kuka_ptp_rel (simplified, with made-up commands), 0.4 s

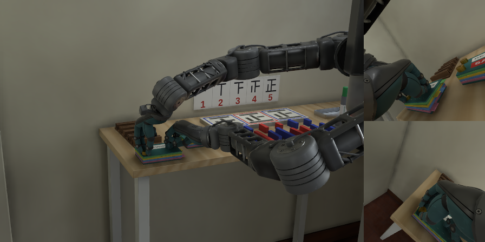R joints 82 8 -92 61 50 -96 110, 670 -79 41, 1 1 -100, 55 -83 0, 10, tips 13 35 123, 25 59 124, 7 61 125, -10 43 56. L joints 62 19 -91 94 -19 -46 90, 594 -129 37, 58 -35 -74, -63 38 -67, 0, tips 15 -49 122, 25 -50 126, 7 -51 126, -10 -41 62. Torso joints 205. Base. Camera 578 1203 541, -1 -95 -30, -100 1 2

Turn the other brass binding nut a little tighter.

R: PTP_REL {A1 0.22, A2 1.26, A3 -0.14, A4 2.03, A5 -0.39, A6 1.44, A7 -2.23}
R: GRIP(17.4)
R: SET_thumb({thumb_x -7.1, thumb_y -18.8, thumb_z 5.3})
R: SET_index({index_x 2.2, index_y 11.2, index_z 2.9})
R: SET_middle({middle_x 0.7, middle_y 15.1, middle_z 4.7})
L: PTP_REL {A1 0.03, A2 -0.01, A3 0.01, A4 -0.06, A5 0.01, A6 0.06, A7 0.00}
